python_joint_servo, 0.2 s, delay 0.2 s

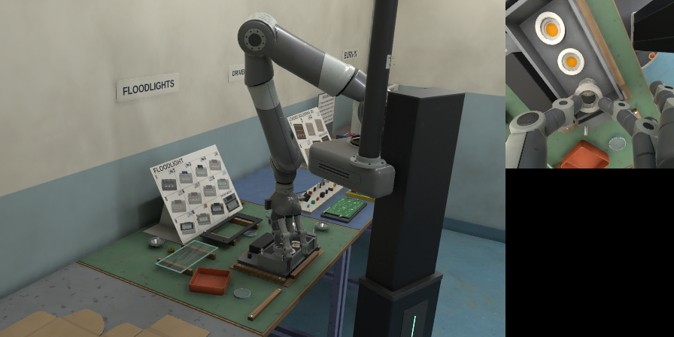R joints -51 56 -16 143 135 25 81, 275 135 108, -1 -1 -100, -99 16 1, 22, tips 0 -23 176, 30 94 176, 0 23 178, -30 98 176. Torso joints 989. Base. Camera -852 1114 830, 76 -57 -31, -59 -81 4
arm.servo_j([-0.886, 0.976, -0.277, 2.499, 2.359, 0.439, 1.414])
arm.gripper.move(0.022)
arm.move_thumb(0.000, -0.023, 0.176)
arm.move_index(0.030, 0.094, 0.176)
arm.move_middle(0.000, 0.023, 0.178)
arm.move_ring(-0.030, 0.098, 0.176)
torso.move(0.989)
base.move(0.000, 0.000, 0.000)

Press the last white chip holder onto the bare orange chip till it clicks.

arm.servo_j([-0.771, 1.065, -0.211, 2.399, 2.281, 0.387, 1.454])
arm.gripper.move(0.007)
arm.move_thumb(0.000, -0.012, 0.172)
arm.move_index(0.030, 0.094, 0.177)
arm.move_middle(0.000, 0.004, 0.171)
